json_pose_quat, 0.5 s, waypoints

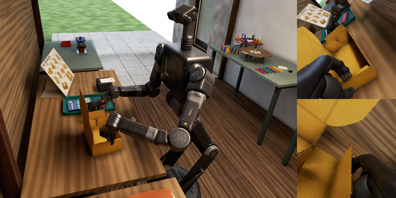R 491 -250 825, 26 0 -97, 97 -2 26, 40, tips 15 19 124, 24 74 125, 6 74 125, -10 40 66, -22 39 60. L 451 126 898, 1 -2 -100, -9 100 -2, 20, tips 15 -30 125, 24 -65 125, 6 -64 125, -10 -40 66, -21 -39 59. Base. Camera 656 1136 1728, -33 -81 -48, -94 35 5
{"right": {"position": [0.491, -0.250, 0.825], "rotation": [0.092, 0.709, 0.693, 0.092], "gripper": 0.040, "thumb": [0.015, 0.019, 0.124], "index": [0.024, 0.074, 0.125], "middle": [0.006, 0.074, 0.125], "ring": [-0.010, 0.040, 0.066], "little": [-0.022, 0.039, 0.060]}, "left": {"position": [0.451, 0.126, 0.898], "rotation": [0.006, -0.047, 0.999, -0.011], "gripper": 0.020, "thumb": [0.015, -0.030, 0.125], "index": [0.024, -0.065, 0.125], "middle": [0.006, -0.064, 0.125], "ring": [-0.010, -0.040, 0.066], "little": [-0.021, -0.039, 0.059]}, "base": [0.000, 0.000, 0.000]}

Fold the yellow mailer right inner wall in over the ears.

{"right": {"position": [0.491, -0.223, 0.822], "gripper": 0.039, "thumb": [0.016, 0.020, 0.125], "index": [0.024, 0.074, 0.126], "ring": [-0.010, 0.041, 0.066], "little": [-0.021, 0.039, 0.059]}, "left": {"position": [0.450, 0.126, 0.886], "rotation": [0.004, -0.049, 0.999, -0.001], "gripper": 0.028, "thumb": [0.015, -0.029, 0.125], "index": [0.026, -0.080, 0.127], "middle": [0.007, -0.065, 0.125]}}
